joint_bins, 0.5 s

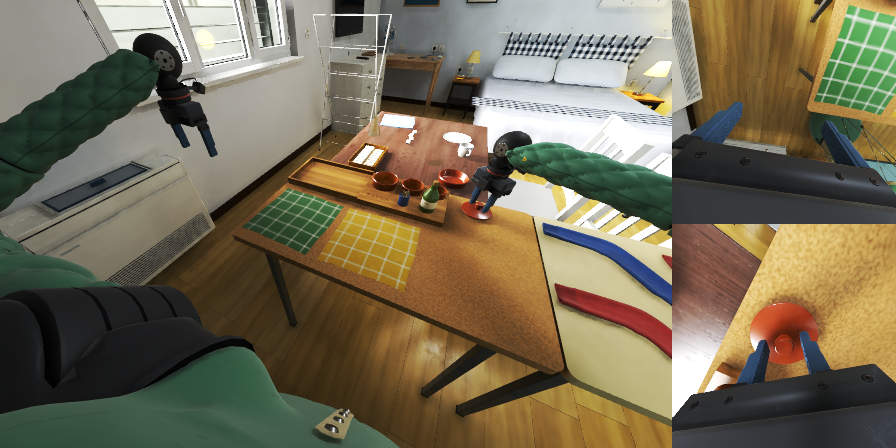R joints 87 29 -92 80 -92 86 -89, 910 -101 35, 0 0 -100, -64 -77 0, 44. L joints -53 79 75 115 93 -112 16, 486 693 240, 0 0 -100, 0 -100 0, 110. Torso joints 565. Base. Camera 133 44 528, 63 35 -69, 48 -88 0

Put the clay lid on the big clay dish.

128 128 128 129 127 127 128 1 128 128 128 128 128 128 128 255 128 128 128 128
